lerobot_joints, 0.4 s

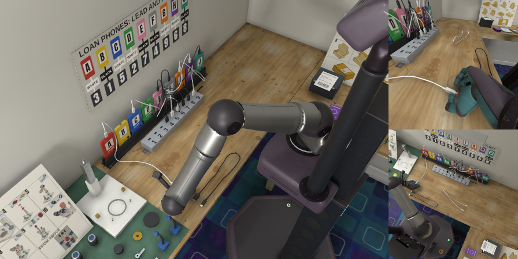R joints -65 67 5 83 134 -70 22, 363 349 6, 52 -1 -85, -1 -100 0, 14, tips 17 26 106, 17 68 108, 6 43 74, -10 40 66, -21 39 59. Torso joints 685. Base. Camera -175 811 1168, 45 -47 -76, -72 -69 0
{"j1.pos": -64.8, "j2.pos": 66.9, "j3.pos": 5.4, "j4.pos": 83.1, "j5.pos": 134.1, "j6.pos": -70.0, "j7.pos": 21.7, "grip.pos": 15, "thumb_x.pos": 17.2, "thumb_y.pos": 26.4, "thumb_z.pos": 106.5, "index_x.pos": 17.1, "index_y.pos": 67.6, "index_z.pos": 107.8, "middle_x.pos": 6.4, "middle_y.pos": 43.5, "middle_z.pos": 74.0, "ring_x.pos": -10.0, "ring_y.pos": 40.4, "ring_z.pos": 66.1, "little_x.pos": -21.5, "little_y.pos": 38.6, "little_z.pos": 59.5, "t1.pos": 685.2, "forward.pos": 0.0, "left.pos": 0.0, "turn_left.pos": 0.0}

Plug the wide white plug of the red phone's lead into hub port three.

{"j1.pos": -64.8, "j2.pos": 65.0, "j3.pos": 4.0, "j4.pos": 87.5, "j5.pos": 134.2, "j6.pos": -67.4, "j7.pos": 22.5, "grip.pos": 15, "thumb_x.pos": 17.2, "thumb_y.pos": 26.5, "thumb_z.pos": 106.7, "index_x.pos": 17.1, "index_y.pos": 67.5, "index_z.pos": 107.8, "middle_x.pos": 6.4, "middle_y.pos": 43.5, "middle_z.pos": 74.1, "ring_x.pos": -10.0, "ring_y.pos": 40.4, "ring_z.pos": 66.3, "little_x.pos": -21.0, "little_y.pos": 38.6, "little_z.pos": 59.3, "t1.pos": 684.4, "forward.pos": 0.0, "left.pos": 0.0, "turn_left.pos": 0.0}
